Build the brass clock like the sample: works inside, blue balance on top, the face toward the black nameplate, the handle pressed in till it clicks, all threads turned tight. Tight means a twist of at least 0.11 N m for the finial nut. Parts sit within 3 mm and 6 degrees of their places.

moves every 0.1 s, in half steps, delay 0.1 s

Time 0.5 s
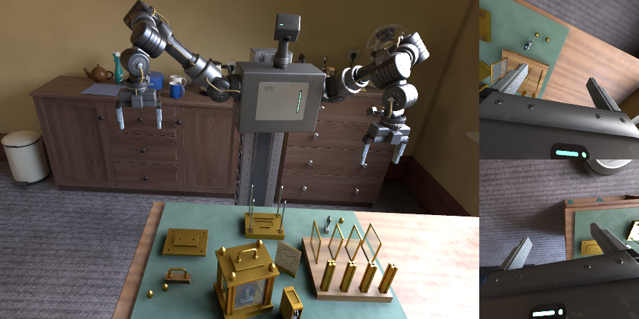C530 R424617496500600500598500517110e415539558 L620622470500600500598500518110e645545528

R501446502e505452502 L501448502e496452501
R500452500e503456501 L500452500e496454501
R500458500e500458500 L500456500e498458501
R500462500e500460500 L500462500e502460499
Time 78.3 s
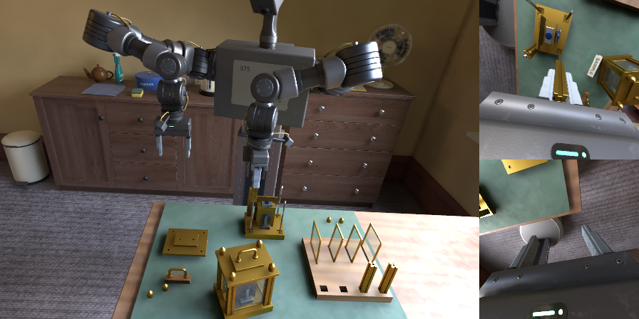C530 R454636483500600500400500500081e401544503 L521639449501600500502500400018e577546452

L500506500
hold
hold
hold
L500514500
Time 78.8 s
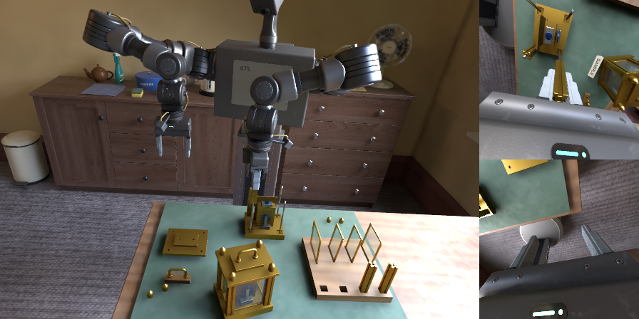C530 R454636483500600500400500500081e401544503 L521640449501600500502500400018e577546452

L500532500
L500548500
L500558500
L501562502
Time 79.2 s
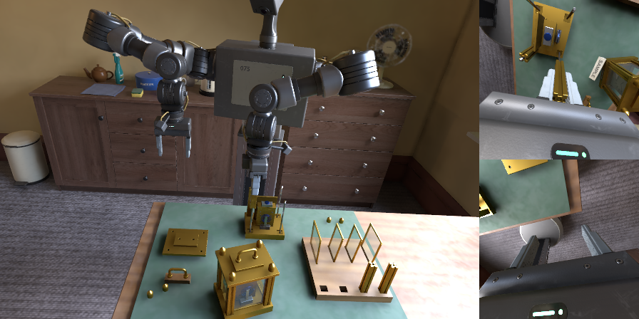C530 R454636483500600500400500500081e401544503 L521646449501600500502500400018e576551450

L501562502e485542493
L500562500e485538495
L500560500
L501550502
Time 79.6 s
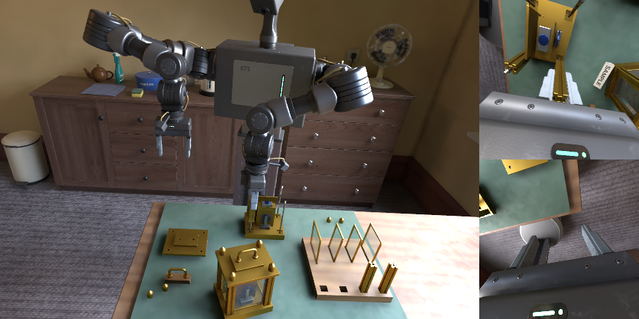C530 R454636483500600500400500499081e401544503 L521662449501600500502500400018e573563448

L500538500
L500526500
L501516502
L501508502
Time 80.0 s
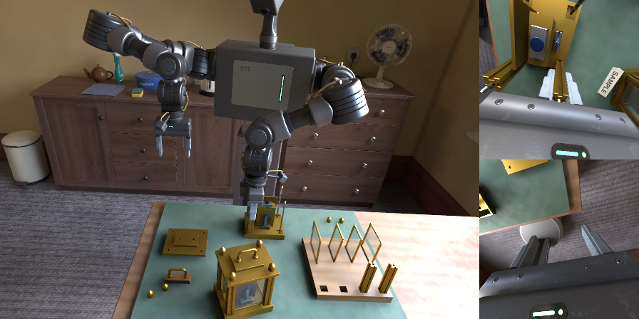C530 R454636483500600500400500499081e401544503 L521670449501600500502500400018e573568448

hold
hold
L500500500500500500510
L500500500500500500509
hold
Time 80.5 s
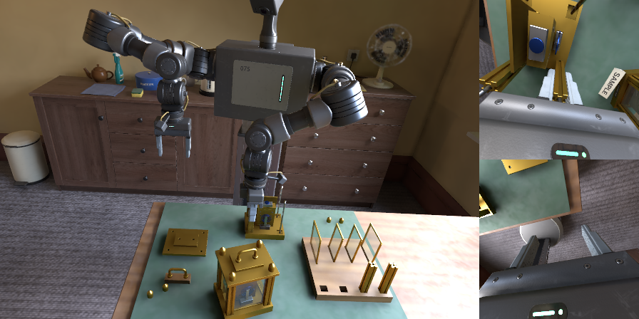C530 R454636483500600500400500500081e401544503 L521671449501600500502500400018e572569448

hold
hold
hold
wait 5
L500476500
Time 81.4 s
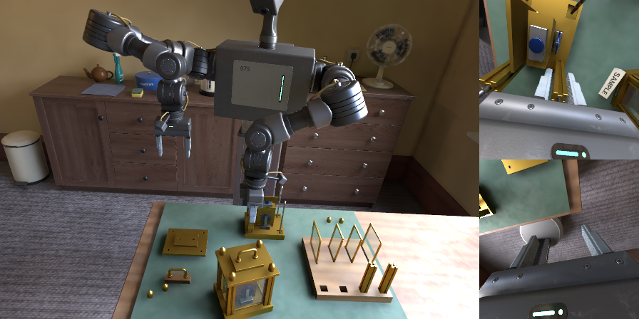C530 R454636483500600500400500500081e401544503 L521671449501600500502500400027e572569448

L500452500
L500434500
L502422499e510442509
L514412493e519432512
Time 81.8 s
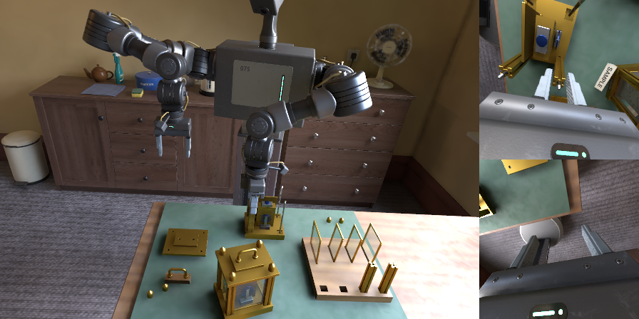C530 R454636483500600500400500499081e401544503 L521660449501600500502500400027e574563448

L531414480500500500509e538434511
L556432462
L580454446
L594478437
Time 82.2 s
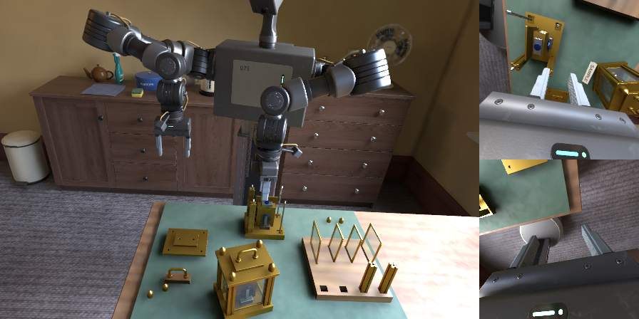C530 R453636483500600500400500500081e401544503 L530643443501600500502500400036e583549450

L594494433
L596504432e570500506
L595510435e564504506
L595514435e562512505
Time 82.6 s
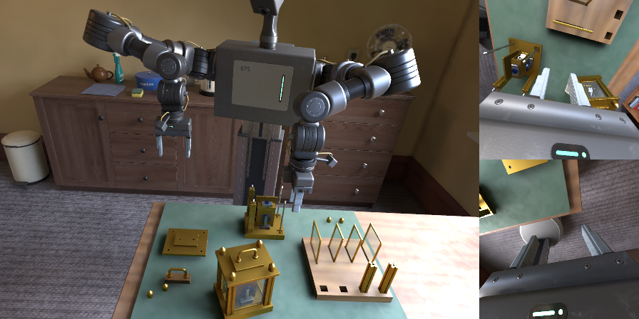C530 R454636483500600500400500499081e401545503 L551642428500600500501500400036e601547451

L595518435e551514504
L595520435500500500500
L593518435e543530501
L593518435e539534500
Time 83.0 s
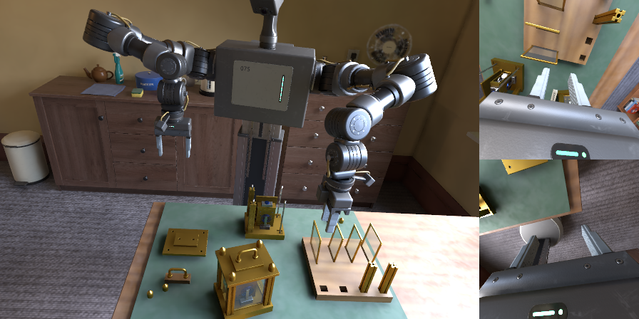C530 R454636483500600500400500500081e401545503 L572646413500600501501501400036e613551452

L593518435
L589520437e518536497
L580524445
L554530463
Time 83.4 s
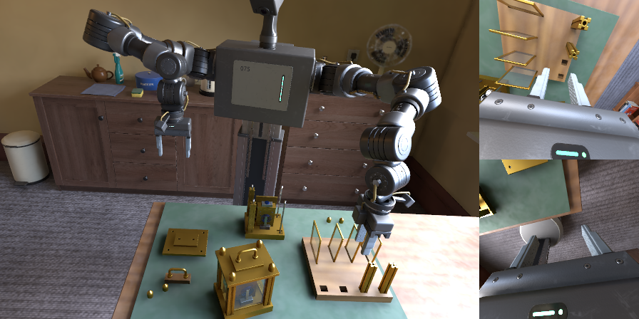C530 R454636483500600500400500500081e401544503 L592650400500600501501501400036e619558451

L528530479
L510518492
L501504497
L498500501
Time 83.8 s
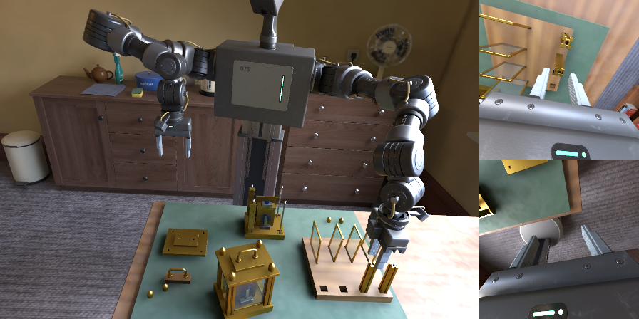C530 R454636483500600500400500500081e401544503 L598655395500600500501500400036e618564450

hold
hold
hold
L500514500
L500528500e503528497
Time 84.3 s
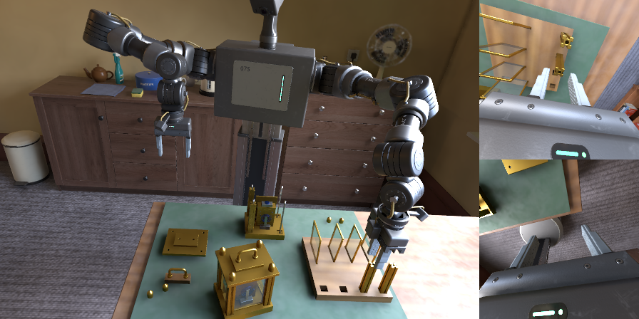C530 R454636483500600500400500499081e401544503 L598655395500600500501500400036e618564450

L501542502e505540496
L502550499e500536496
L500554500
L500550500
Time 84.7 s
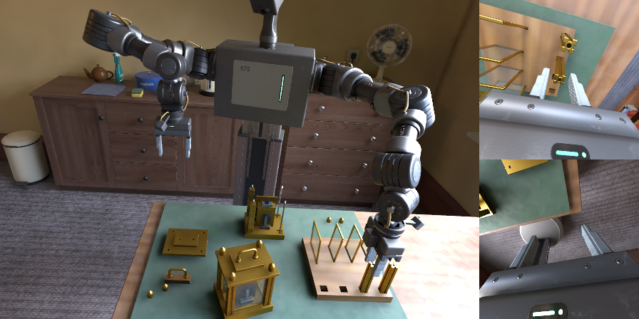C530 R454636483500600500400500500081e401544503 L598665395500600500501500400036e618573449

L500540500
L501528502498500501464
L501514502
hold
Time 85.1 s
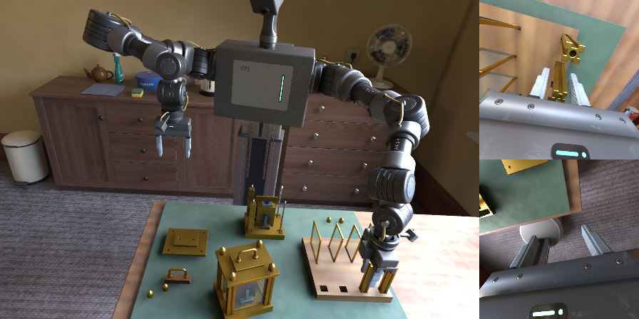C530 R454636483500600500400500499081e401544503 L598673396500600500501500400031e618577449

hold
hold
hold
hold
hold
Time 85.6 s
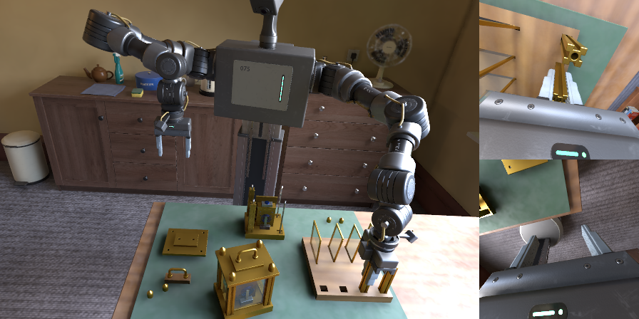C530 R454636483500600500400500500081e401544503 L598674396500600500501500400018e618577449

L500476500
L498450501
L494424507
L491406516
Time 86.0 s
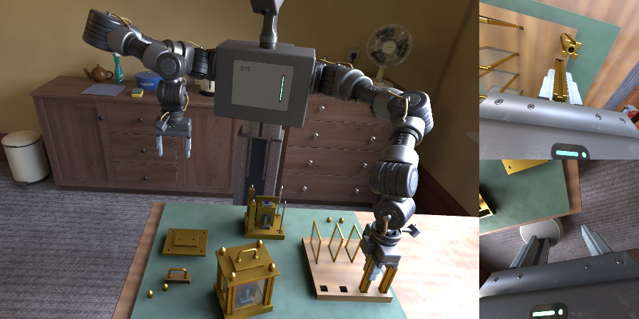C530 R454636483500600500400500500081e401544503 L598667396500600500501500400018e619574449

L480396531
L465398549e522430519
L452410567e519428523
L441426582e513432523
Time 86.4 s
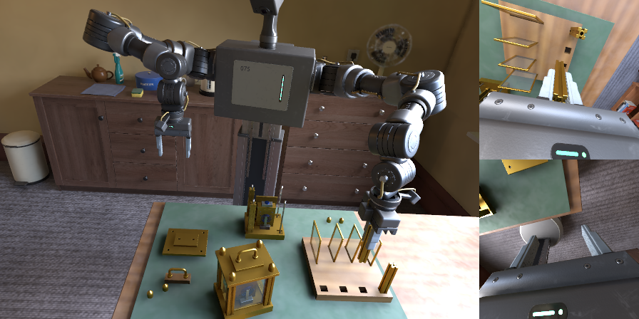C530 R454636483500600500400500500081e401544503 L592645404500600499501499400018e624560453

L434446593e510448520
L431460596e497450516
L429472601e487456511
L428482604e480472503
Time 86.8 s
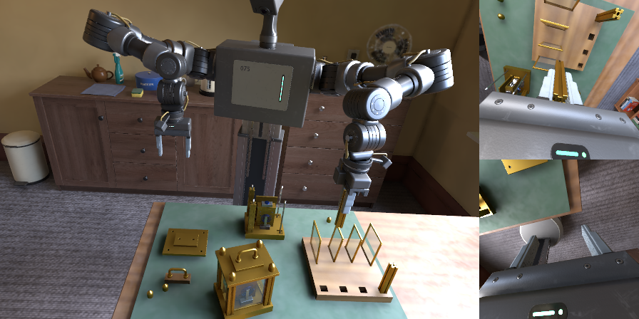C530 R454636483500600500400500500081e401544503 L578634424501600499501499400018e626547457

L426488605e471482498
L425490603e455482493
L425492603504500499500
L426492605
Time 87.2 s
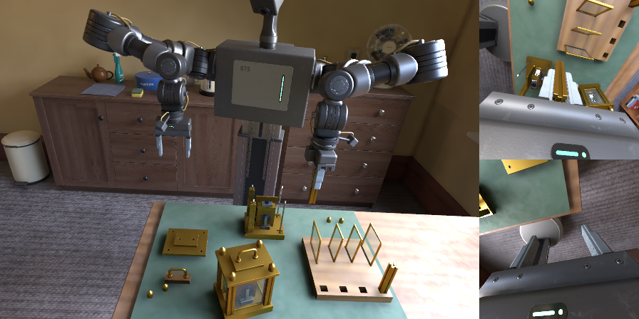C530 R454636483500600500400500500081e401544503 L563631446501600499502499400018e620542457

L427494602
L434500593
L453514569
L474526538e458510490
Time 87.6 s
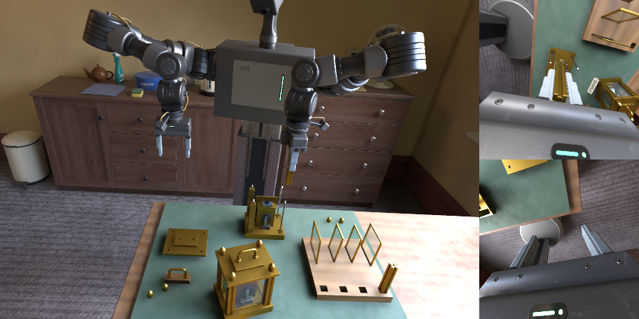C530 R453636483500600500400500499081e401544503 L548631466501600499501499400018e604538455

L489520517e479508495
hold
hold
hold
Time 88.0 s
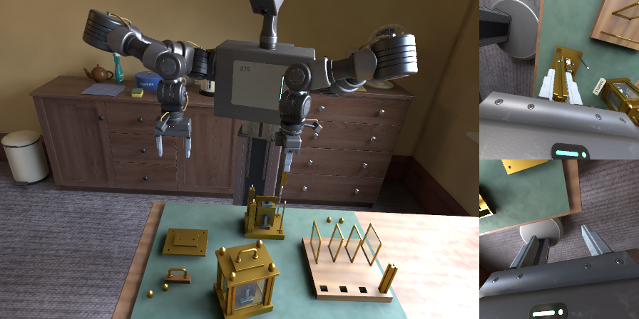C530 R454636483500600500400500499081e401545503 L546634470501600500501500400018e599540454

L498506501500500511500
L500514500498500518500
L504516500499500513500
L502514499
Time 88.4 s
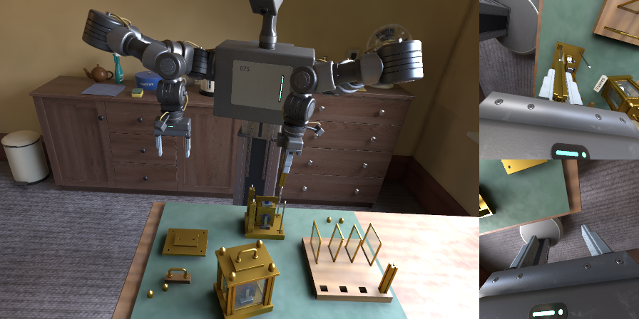C530 R453636483500600500400500500081e401545503 L546636470493600499502500400018e604542453

L498512501
L498518501
L498522501
L500528500
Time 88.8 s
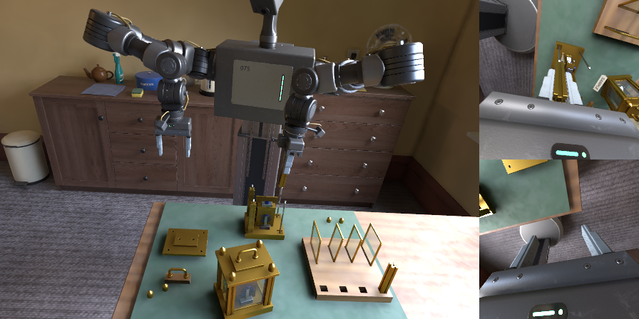C530 R454636483500600500400500499081e401544503 L546637470493600498502498400018e604544453

L500534500
L500540500
L500546500
L501546497
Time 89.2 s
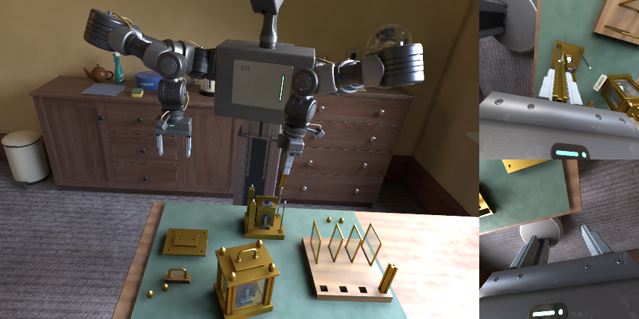C530 R454636484500600499400500499081e401545503 L546638470492600498502498400018e604544452

L504544499
L504542499
hold
hold
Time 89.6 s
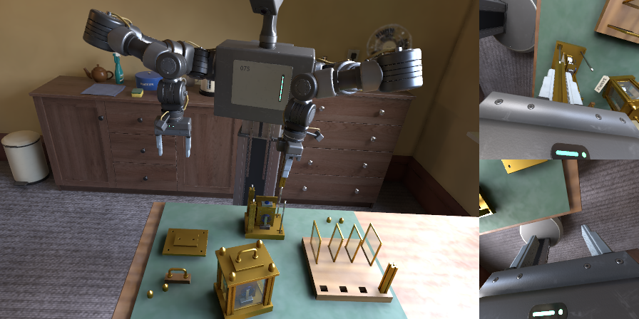C530 R454636484500600500400500500081e401545503 L546640470491600498501498400018e604547451

hold
L504516499
L506500498506500498500
L505498496
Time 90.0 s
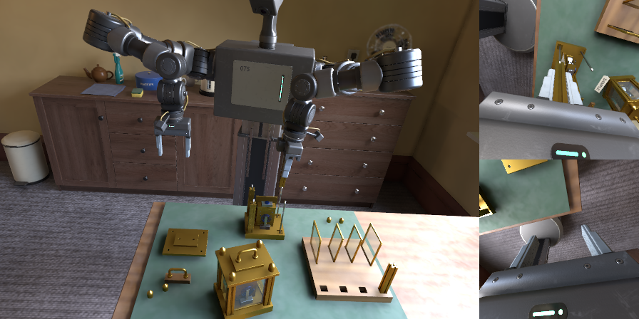C530 R453637483500600500400500500081e401545503 L546640470492600499501499400018e604547451

hold
hold
L501498504
hold
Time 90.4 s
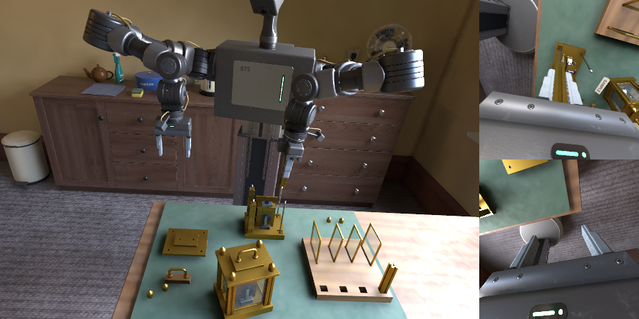C530 R454636483500600500400500500081e401544503 L546640469493600501501501400018e605547451

L501500502
L498500501
L496500501
hold
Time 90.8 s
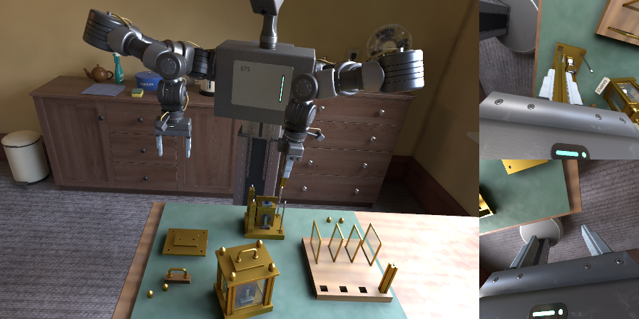C530 R454636483500600500400500500081e401544503 L546640470493600501502501400018e604547451

L499500498
L501504497
L502510499
L501512502
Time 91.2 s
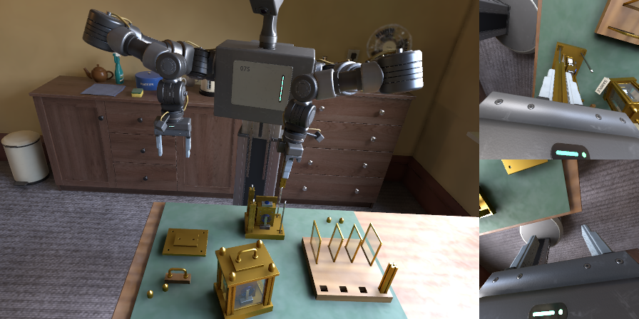C530 R454636483500600500400500500081e401544503 L546641469493600501502501400018e604547451

L501512502
L500512500e495504498
L500512500
L500510500
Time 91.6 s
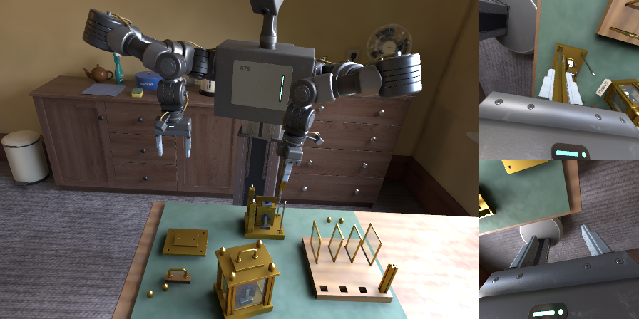C530 R454636483500600500400500500081e401544503 L546644469493600501502501400018e604549450

L501512502
L500512500
L500510500
L500510500
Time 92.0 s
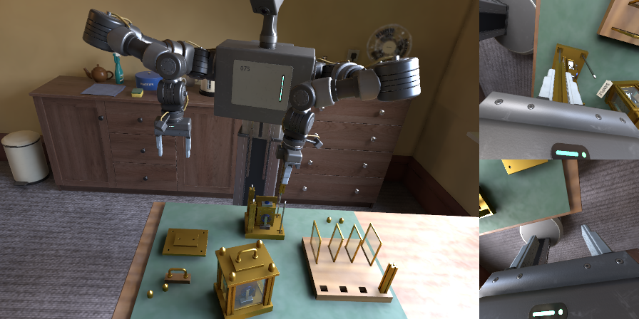C530 R454636483500600500400500500081e401544503 L546647469493600501501501400018e603552449

L501512502
L501512502
L500510500
hold
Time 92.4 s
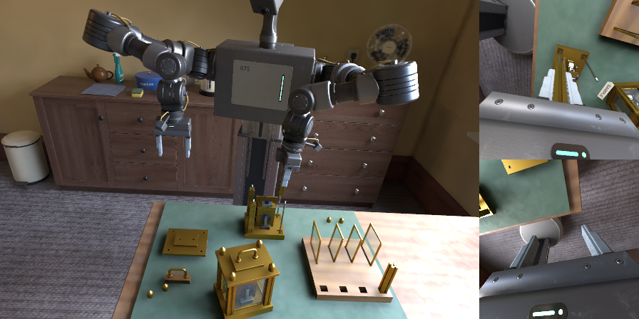C530 R454636483500600500400500500081e401544503 L546649470492600501502501400018e603554449

hold
hold
L501514502
L501532502
L502550499
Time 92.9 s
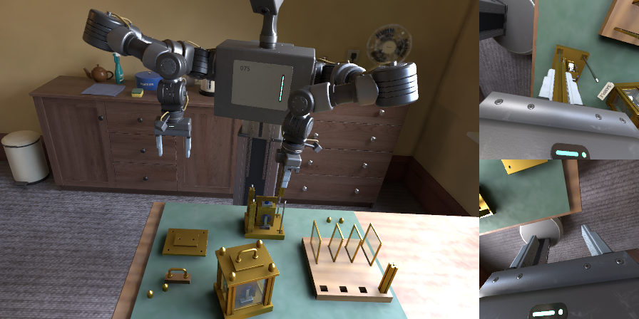C530 R454636483500600500400500499081e401544503 L546651470492600501501501400018e602556448

L502560499
L502566499500500500500e492556490
L503566501e491554493
L503566501e500558494
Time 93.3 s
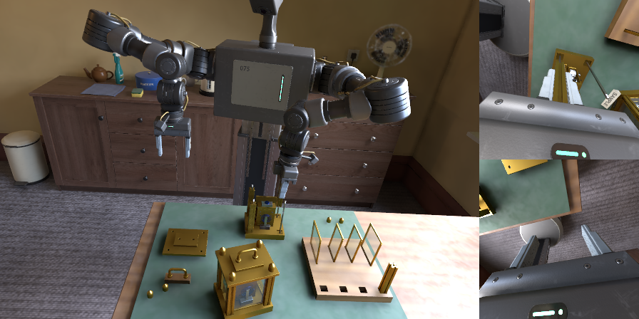C530 R453636483500600500400500500081e401544503 L546663470494600501501501400018e599566446

L502564499e505560496
Re500502500 L502554499e504548499
L502500499500500500500
hold
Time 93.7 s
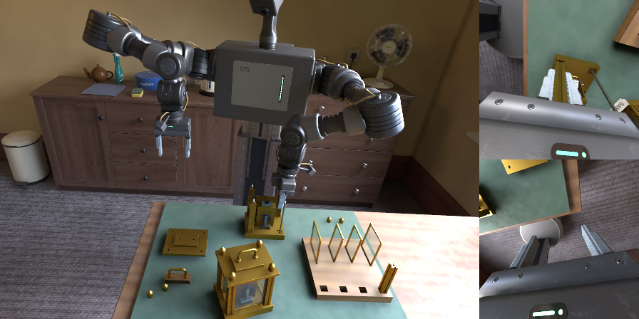C530 R454636483500600500400500500081e401545503 L546673470494600501501501400018e598575445

L500500500
hold
hold
hold
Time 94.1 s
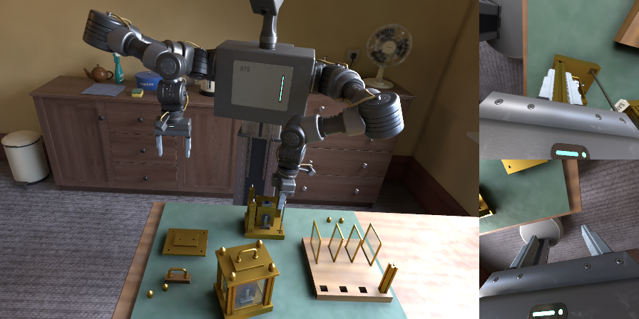C530 R454636483500600500400500499081e401545503 L546673470494600501501501400018e598575445

hold
L500500500500500500510
L500500500500500500509
hold
hold
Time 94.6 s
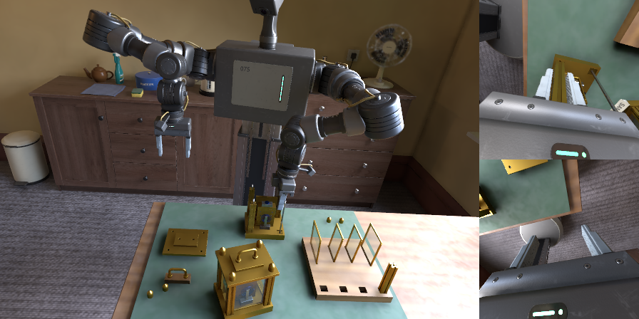C530 R454636483500600500400500500081e401545503 L546673470494600501501501400028e598575445

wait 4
L500502500
hold
hold
hold
L500478500
L500452500
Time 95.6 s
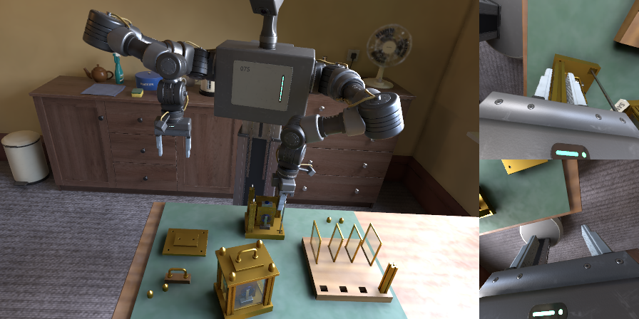C530 R454636483500600500400500500081e401545503 L546673470494600501501501400027e598575445

L500430500
L502418499
L509412490
L523416476500500500509e545422524
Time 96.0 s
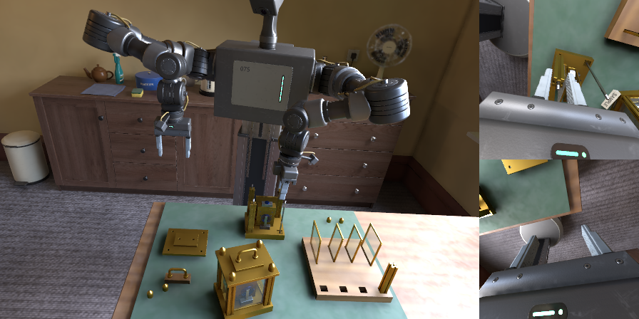C530 R454636483500600500400500500081e401545503 L546656469494600501501501400027e602559448

L547438448501500497500e571446525
L569462423e591478526
L580486412e593498525
L583500409499500498500e577506523
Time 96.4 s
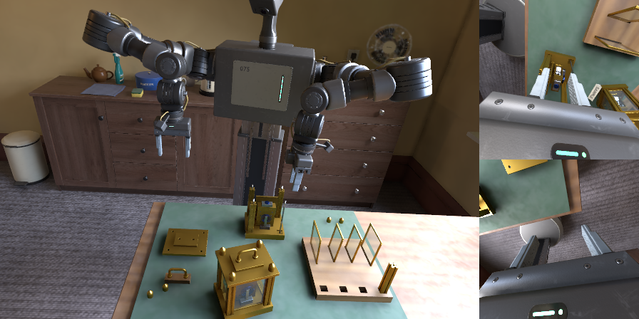C530 R453636483500600500400500500081e401545503 L558644456495600501501501400036e620552453

L583508409
L581510408499500496500
L580512410
L581512408499500496500
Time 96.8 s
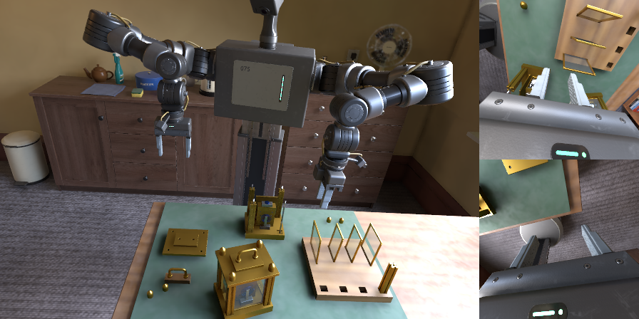C530 R454636483500600500400500500081e401545503 L573646439496600501501501400036e630554456

L582512410e515504507
L582512410497500497500
L581512408
L580512410499500496500
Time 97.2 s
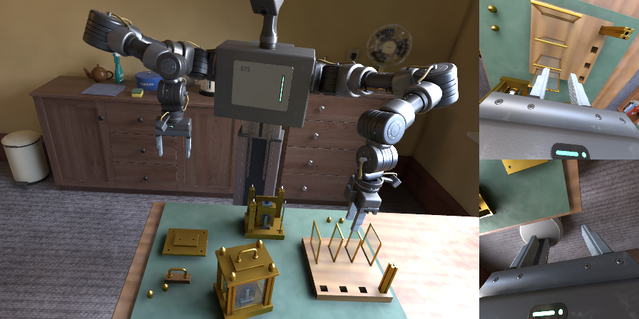C530 R454636483500600500400500500081e401545503 L591648419498600501501501400036e634556458

L577516414499500496500
L570518418
L548526441
L524530467497500497500
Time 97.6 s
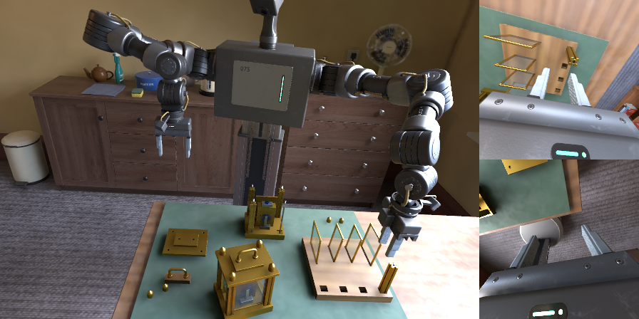C530 R454636483500600500400500500081e401545503 L608651400499600501501501400036e629561454

L508520488e490526491
L501506497499500498500e497512497
hold
hold
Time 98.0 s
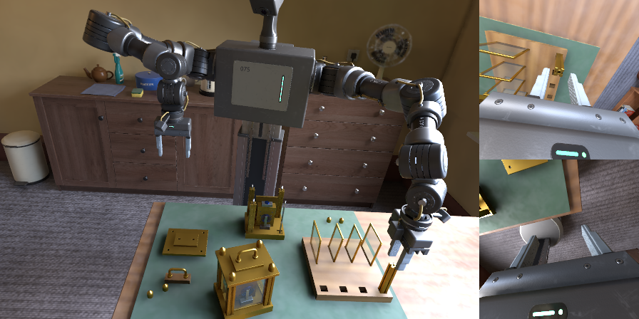C530 R454636483500600500400500499081e401545503 L612655395500600500501500400036e626566452

hold
hold
L498514501
L500530500
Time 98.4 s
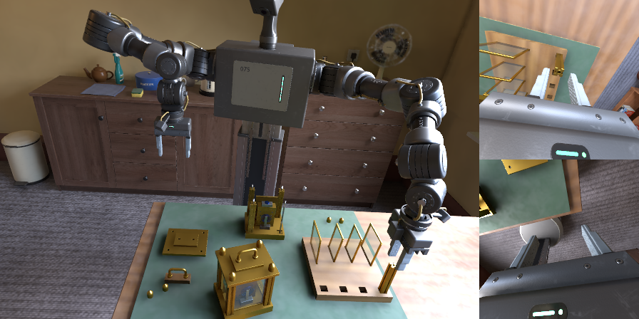C530 R454636483500600500400500499081e401545503 L612656395500600500501500400036e626565452

L500544500
L500550500
L500552500e502542495
L500550500
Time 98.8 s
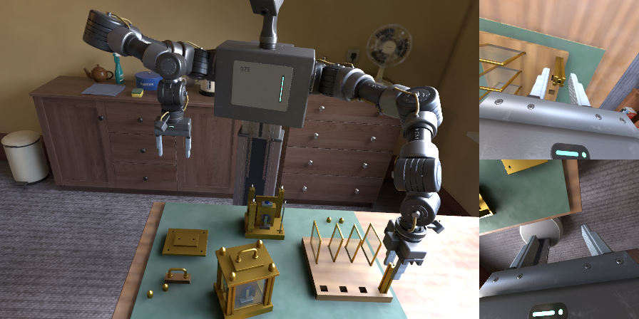C530 R454636483500600500400500500081e401545503 L612666395500600500501500400036e625571451

L503540501
L500528500500500500464
L500514500
hold
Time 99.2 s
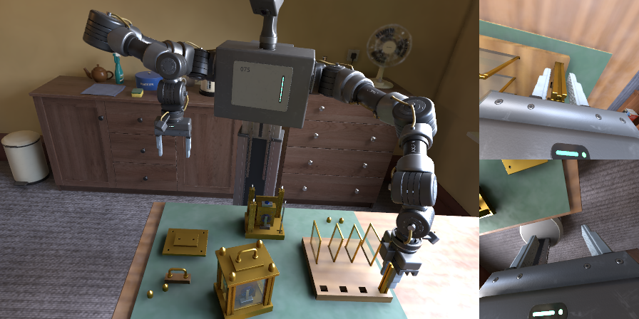C530 R454636483500600500400500500081e401545503 L612674395500600501501501400018e624579451

hold
hold
hold
L500478500
L498454501
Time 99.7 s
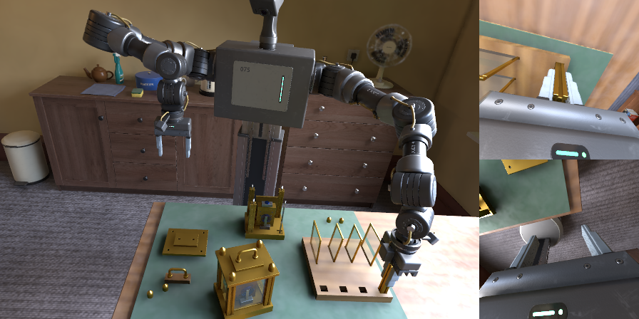C530 R454636483500600500400500500081e401545503 L612672395500600500501500400018e624578451

L494432507
L486416514
L467408527
L449410540
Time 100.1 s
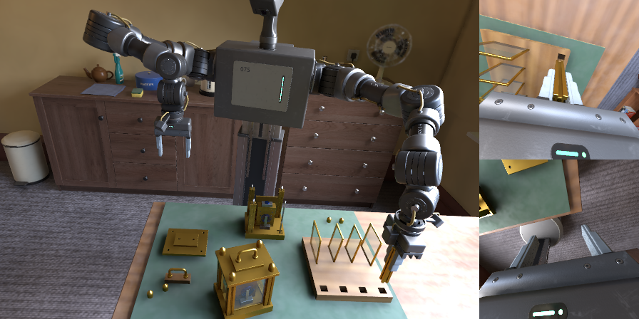C530 R454636483500600500400500499081e401545503 L610658397500600500501500400018e627570452

L436424552e510440515
L424438560e504438516
L416452568e495450510
L413462571e483454506
